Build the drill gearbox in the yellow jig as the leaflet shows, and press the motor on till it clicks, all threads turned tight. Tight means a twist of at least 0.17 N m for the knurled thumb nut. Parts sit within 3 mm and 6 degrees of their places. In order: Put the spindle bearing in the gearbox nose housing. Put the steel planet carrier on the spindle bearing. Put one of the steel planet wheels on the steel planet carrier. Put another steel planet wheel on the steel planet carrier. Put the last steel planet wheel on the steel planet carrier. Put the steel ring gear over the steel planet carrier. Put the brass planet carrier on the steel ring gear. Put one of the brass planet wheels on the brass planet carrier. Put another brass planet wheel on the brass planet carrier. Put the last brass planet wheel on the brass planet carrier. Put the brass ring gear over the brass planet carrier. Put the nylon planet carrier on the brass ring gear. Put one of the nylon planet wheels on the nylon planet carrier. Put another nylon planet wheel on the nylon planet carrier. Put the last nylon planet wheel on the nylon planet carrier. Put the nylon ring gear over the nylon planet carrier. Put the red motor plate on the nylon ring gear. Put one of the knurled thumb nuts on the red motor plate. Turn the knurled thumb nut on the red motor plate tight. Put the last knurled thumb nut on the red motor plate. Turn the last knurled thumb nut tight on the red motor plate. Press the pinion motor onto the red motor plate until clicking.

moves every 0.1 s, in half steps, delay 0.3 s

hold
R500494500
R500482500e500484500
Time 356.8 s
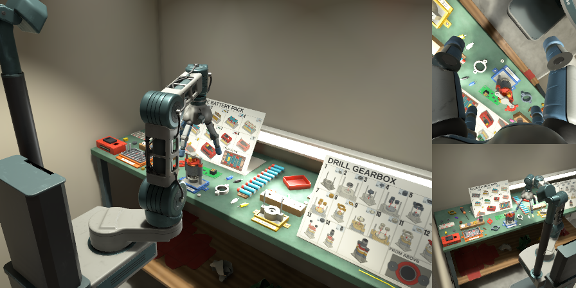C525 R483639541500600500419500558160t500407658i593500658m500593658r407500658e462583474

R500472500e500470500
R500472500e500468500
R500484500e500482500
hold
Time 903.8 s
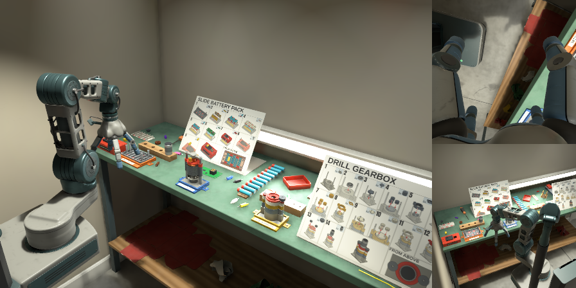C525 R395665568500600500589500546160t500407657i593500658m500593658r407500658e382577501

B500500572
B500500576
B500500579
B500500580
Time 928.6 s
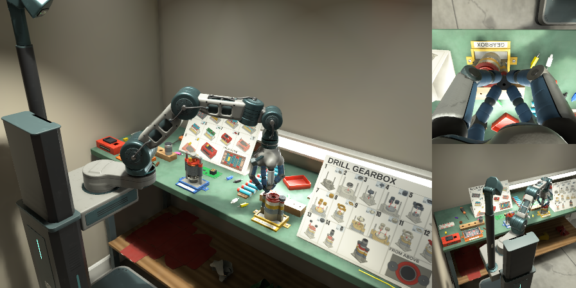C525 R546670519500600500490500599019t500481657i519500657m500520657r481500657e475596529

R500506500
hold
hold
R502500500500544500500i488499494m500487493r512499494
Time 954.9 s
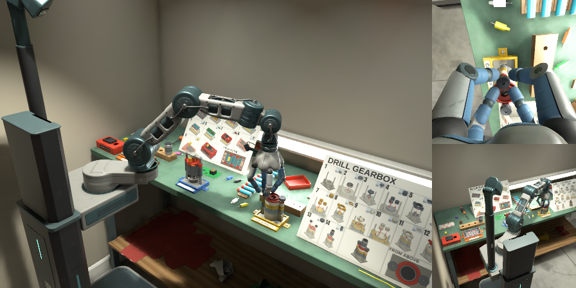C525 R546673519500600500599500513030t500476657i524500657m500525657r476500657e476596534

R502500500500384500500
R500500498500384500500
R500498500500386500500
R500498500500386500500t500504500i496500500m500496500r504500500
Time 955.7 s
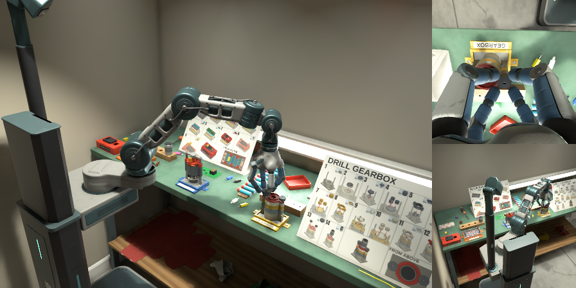C525 R546673519500600500477500597026t500478657i522500657m500523657r477500657e475596529

R500500502500476500500t500503498i494500497m500495497r505500497
R500500500500562500500t500506496i489500495m500490494r510500495
R500500500500606500500t500509495i486500493m500487493r513500493
R500500500500616498500t500508496i487500494
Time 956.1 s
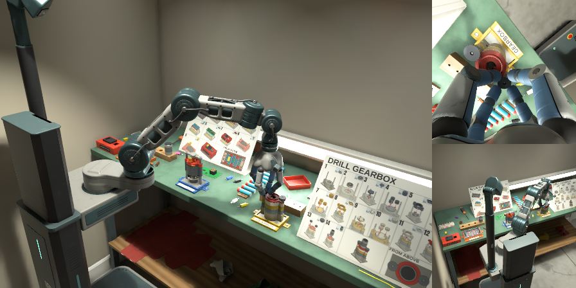C525 R546673519500600500419500558022t500480658i522500658m500521658r480500658e475596527

R500500500500616500500
R500498502500616500500
R500500502500616500500i488500495
R500500502500616500500
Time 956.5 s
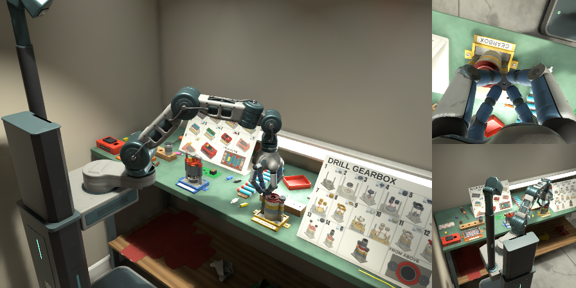C525 R546673519500600500478500598019t500481656i520500657m500519656r481500656e475596529

R500498500500616500500
R500498500500616500500
R500500500500616500500
R500500500500616500500
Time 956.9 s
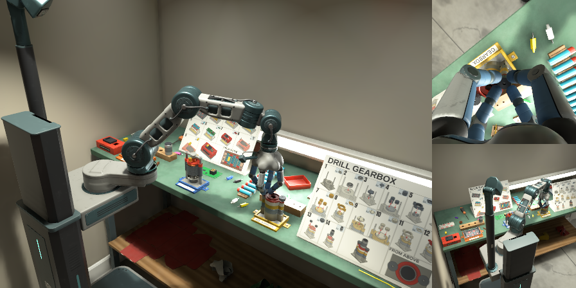C525 R546673519500600500558500582019t500481656i520500657m500519656r481500656e475596531

R500500500500616500500
R502500500500616500500
R502498500500616500500
R502498500500616500500
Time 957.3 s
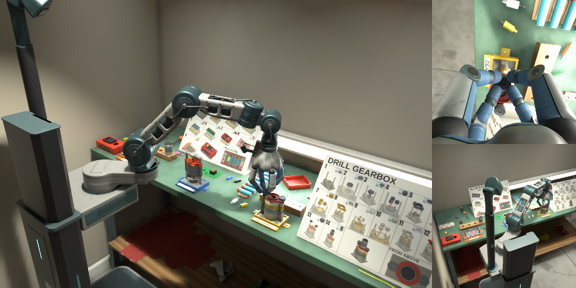C525 R545673519500600500599500512019t500481656i519500657m500519656r481500656e476596534

R500500500500616500500
R500500500500614500500
R500498500500614500500
R500498500500616500500
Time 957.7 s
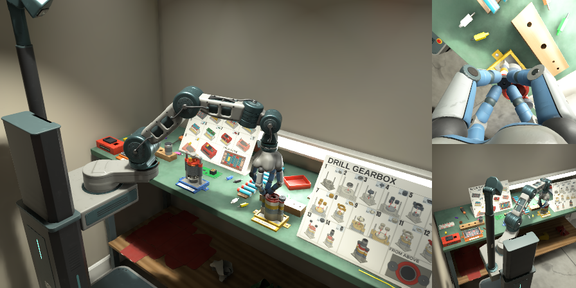C525 R546673519500600500575500434019t500481656i519500657m500519656r481500656e476597536

R500498500500616500500
R500498500500616500500
R500500500500616500500
R500500500498616500500
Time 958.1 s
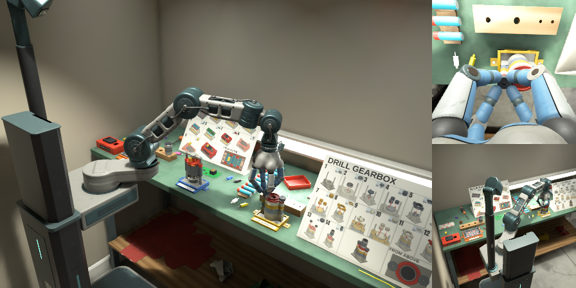C525 R546673519500600500502500400019t500481656i519500657m500519656r481500656e477598538

R500498500498616500500
R500500500500616500500t500505498m499491496
R500500500500616500500t500501500i496500498m499497499r504500498
R500502500500608500500i497500498m499497499r503500498
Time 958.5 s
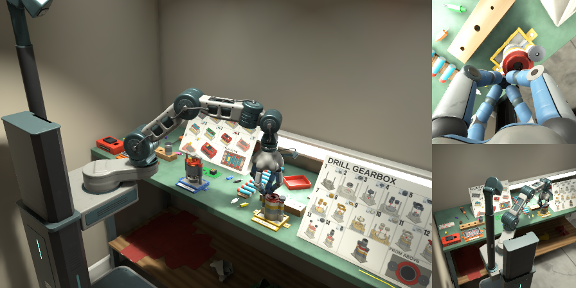C525 R546673519500600500427500432016t500483656i518500656m500518656r483500656e477600540

R500502500500570500500t500501499i498500499m500498499r502500499
Rt500500499i500500499m500500499r500500499
Rt500498499i502500500m500502499r498500500
R500502500500500500500
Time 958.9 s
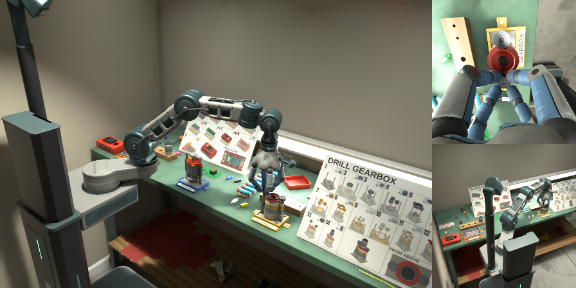C525 R546673519500600500400500503019t500481657i520500657m500519656r481500656e477601541

hold
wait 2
R500500500500454500500
R500500500500408500500
R500500500500388500500
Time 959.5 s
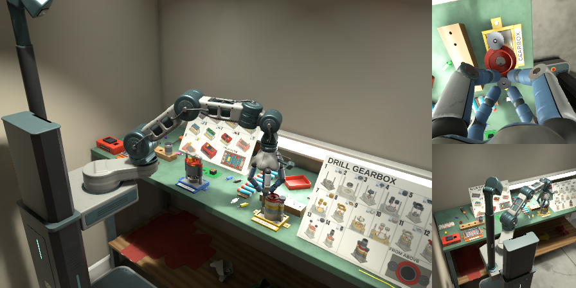C525 R546673519500600500400500508023t500479656i521500657m500521655r479500656e477601541

R500498500500386500500
R500498500500386500500m500499500
R500500500500386500500
R500500500500386500500i501500500
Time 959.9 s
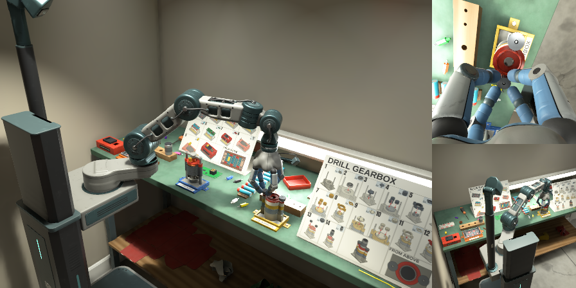C525 R546673519500600500409500458023t500479656i522500657m500521655r479500656e477600540

R500500500500386500500
R500500500500386500500
R500500500500386500500
R500500500500388500500
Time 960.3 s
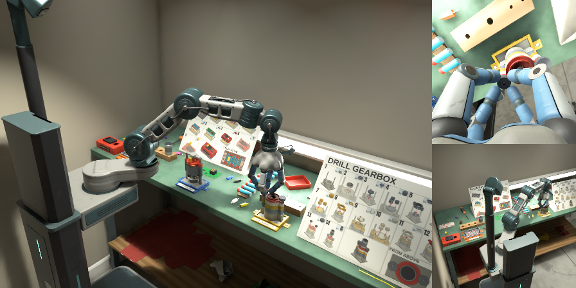C525 R546673519500600500470500405023t500479656i522500657m500521656r479500656e477599539

R500500500500388500500
R500500500500386500500
R500500500500386500500
R500500500500386500500
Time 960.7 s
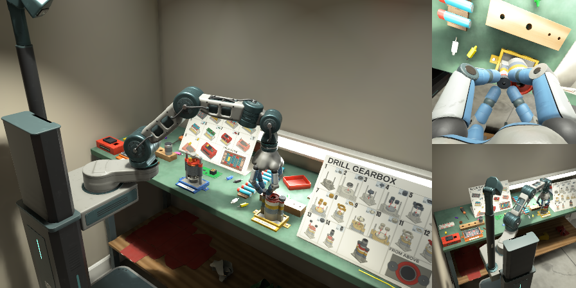C525 R546673519500600500549500413023t500479656i522500657m500521656r479500656e476598538

R500500500500386500500
R500500500500386500500e498496480
R500500500500386500500t500500501
R500500498500388500500
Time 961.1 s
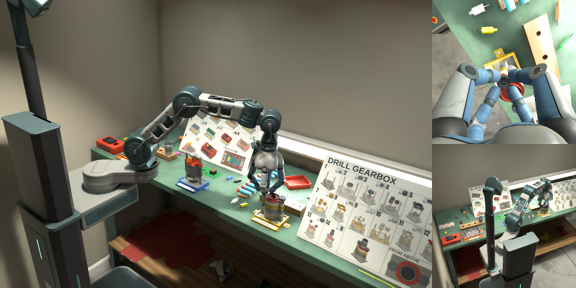C525 R546673519500600500597499477023t500479656i522500657m500521656r479500656e476596536

R500500500500388500500
R500500502500386500500m500500501
R500498500500386500500
R500498500500386500500t500500499
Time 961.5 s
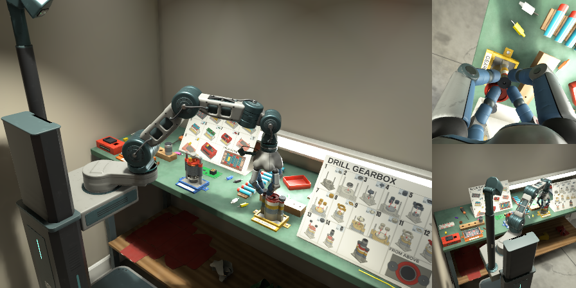C525 R546673519501600500583499555023t500479657i523500657m500521656r479500656e475596532

R500500500500386500500t500503500i496500500m500498501r502500501
R498500500500386500500t500503501m500497501
R498500500500386500500m500501501r503500501
R500500500500386500500t500499500i499500500m500499499r501500500
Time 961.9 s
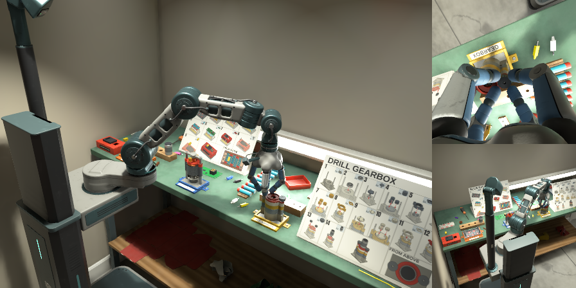C525 R546673519500600500516500599023t500479657i523500657m500521657r479500656e475596530

R500502500500394500500t500505497i492500496m500490495r509500496
R500504502500432500500t500510494i484500492m500481490r517500491
R500504500500480498500t500514492i479500488m500477487r522500487
R500504500500540500500t500513493i480500489m500479489r521500488
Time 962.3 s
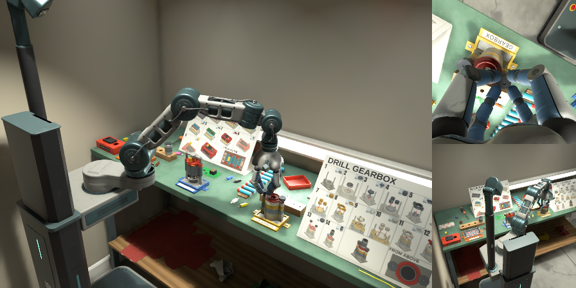C525 R546673519500600500438500579023t500480658i520500657m500522658r479500658e475596527

R500504500500586500500t500512494
R500504500500610500500
R500504500500614500500
R500504500500614502500
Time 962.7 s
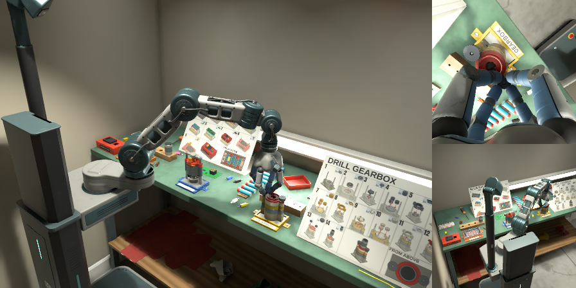C525 R546673519500600500425500566018t500482656i518500656m500519656r482500656e475596527

R500504500500614502500
R500504500500614500500
R500504500500616500500
R500504500500616500500
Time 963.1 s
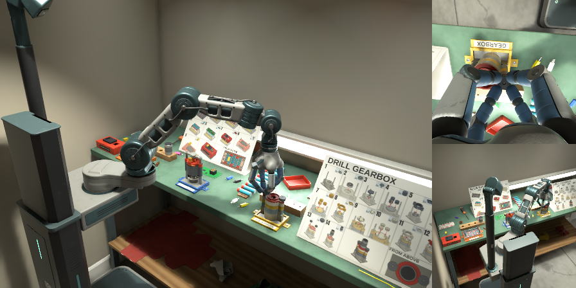C525 R546673519500600500493500600018t500482656i518500656m500519656r482500656e475596529

R500504500500614500500
R500504500500614500500
R500504500500616502500
R500504500500616502500
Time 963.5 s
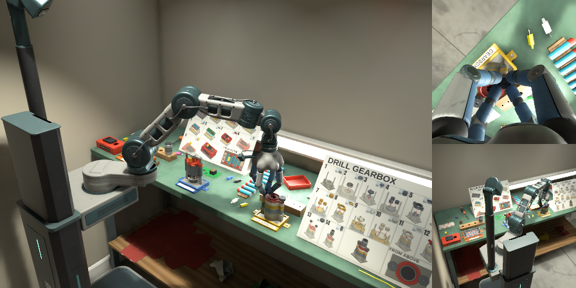C525 R546673519500600500567500574018t500482656i519500656m500519656r482500656e475596532

R500504500500616500500
R500504500500616500500
R500504500500616500500
R500504500500616500500t500510495i483500491m499481490r519500489
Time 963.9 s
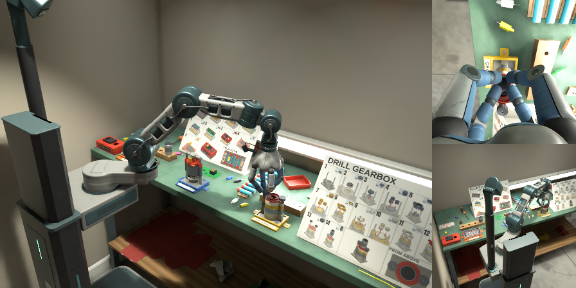C525 R546673519500600500600500504017t500482656i518500656m500519656r482500656e476596535

R500504500500616500500t500506498i489500495m499487494r513500493
R500504500500616500500t500502500i495500498m499494498r507500497
R500510500502616502500r500500501
R500512500500616500500t500499501i498500500m500498500r501500500
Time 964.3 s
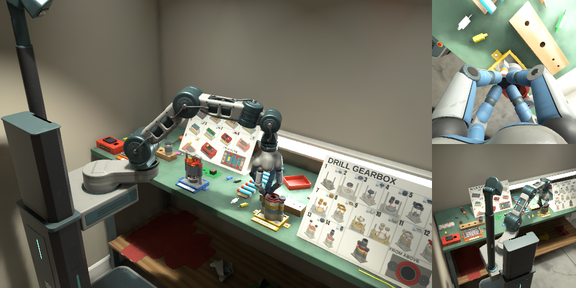C525 R546673519500600500572500431017t500482655i518500656m500518656r482500656e476597537

R500512500500616500500i497500499m500497499r503500499
R500512500500616500500t500501500i496500498m500496498r504500498
R502512500502614502500t500501499i495500497m500495497r505500497
R502512500500614502500
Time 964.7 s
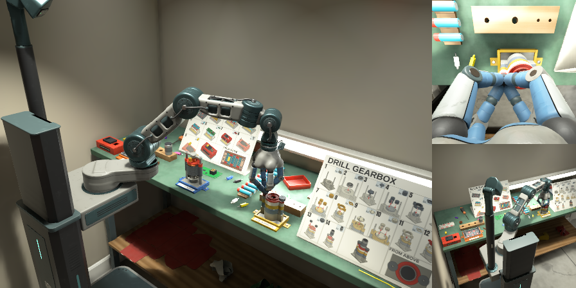C525 R546672519500600500500500400007t500486654i513500654m500512654r487500654e476598538

R502512500500616502500t500503499i493500496m500493496r507500496
R502512502500616500500t500504499i492500496m500492496r509500496
R502512500500608500500t500504498i491500495m500491495r510500495
R502512500500570500500t500505497i490500494m500489494r511500494
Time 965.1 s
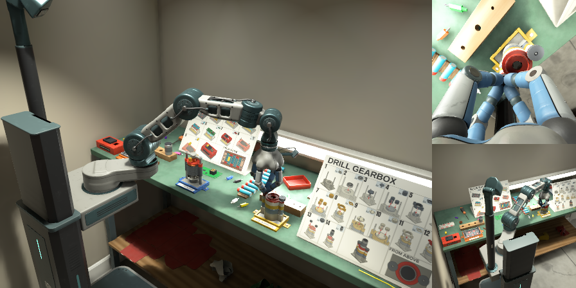C525 R545672519500600500428500431007t500486654i513500654m500512654r487500654e477600540

R502512500500530500500i488500493m500488493r512500493
Rt500506497i487500493m500487493r513500493
Rt500507496i486500492m500486492r514500492
hold
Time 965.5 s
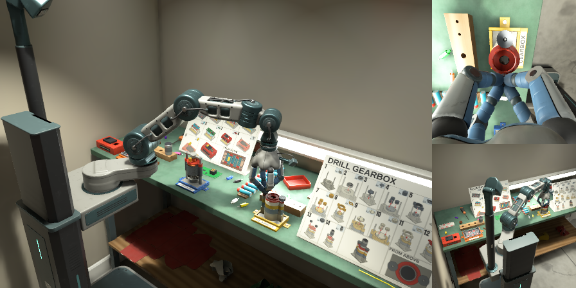C525 R545672519500600500400500491007t500486654i513500654m500512654r487500654e477601541

hold
R502506500t500506497i489500493m500488493r512500493
R502502500t500499500i497500498m500498498r503500498
R502496500t500492503i508500503m500508503r493500503
R502490500t500489504i512500504m500512504r489500504
Rm500513504r488500504
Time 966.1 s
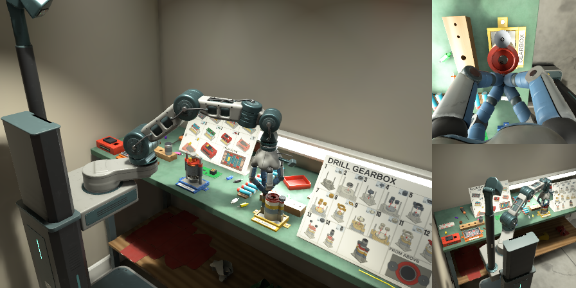C525 R545672519500600500400500494007t500486654i513500654m500512654r487500654e477601541

Rm500507502r493500502
hold
Ri501500500
hold
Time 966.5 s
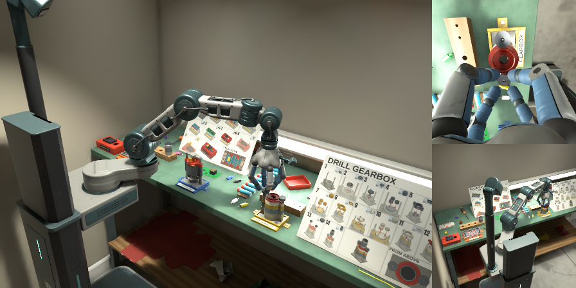C525 R546671519500600500400500495028t500476658i523500657m500523657r477500657e477601541

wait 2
R500498500
R500492500
R500484500
R500476500
R500476500
R500486500
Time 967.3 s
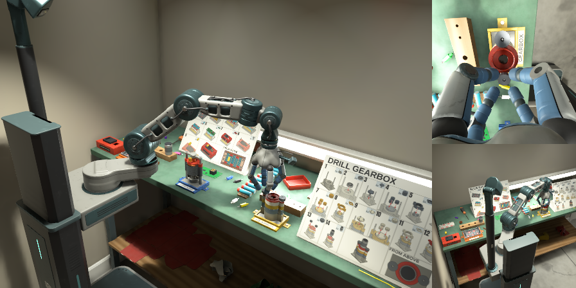C525 R546670519500600500400500495030t500475658i525500657m500524658r476500658e477601541

R500494500
hold
hold
hold
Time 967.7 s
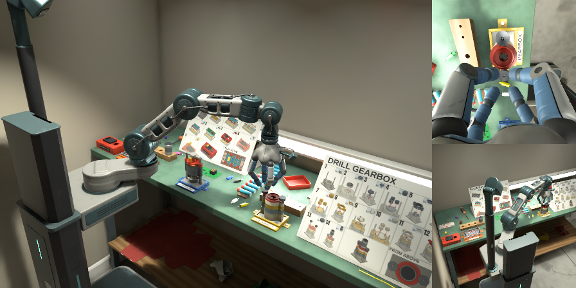C525 R546666519501600500400501495030t500475658i525500657m500524658r476500658e476600540

R488498515500496500500t500490500i510500500m500510500r490500500
R477496532500490500500
R462492554500484500500
R453490565500482502500
R443486578500476502500
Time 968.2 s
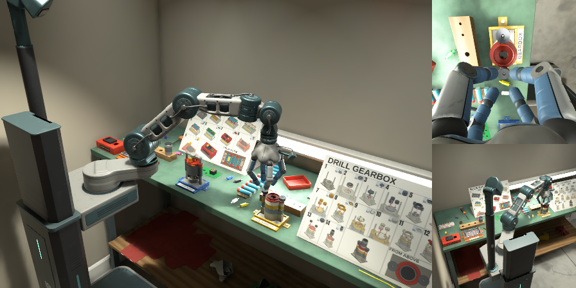C525 R544665521500600500400500493040t500470658i529500657m500529658r471500658e476599541

R438486590500472500500
R435486598500470500500
R435488598500470500500
R435490596500472502500
